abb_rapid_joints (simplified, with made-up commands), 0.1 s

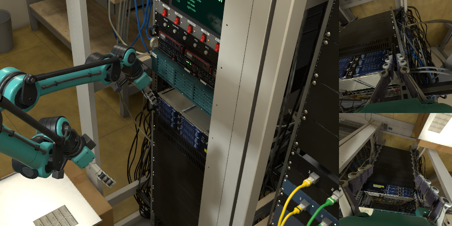R joints -40 32 145 -19 69 43, 513 125 114, 47 0 -88, 0 100 0, 116. L joints 15 77 107 7 65 -17, 874 374 59, 44 0 -90, 0 100 0, 7. Torso joints 254. Camera 78 -712 1125, 48 59 -64, 79 -61 3
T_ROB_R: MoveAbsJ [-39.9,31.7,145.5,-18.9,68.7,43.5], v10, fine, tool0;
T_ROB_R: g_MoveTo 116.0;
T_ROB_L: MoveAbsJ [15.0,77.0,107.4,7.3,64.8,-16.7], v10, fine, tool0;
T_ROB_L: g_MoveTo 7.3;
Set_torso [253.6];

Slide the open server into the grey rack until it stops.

T_ROB_R: MoveAbsJ [-39.9,31.6,145.5,-18.9,68.7,43.5], v10, fine, tool0;
T_ROB_L: MoveAbsJ [15.1,76.0,108.7,7.7,63.8,-17.0], v60, fine, tool0;
T_ROB_L: g_MoveTo 22.3;
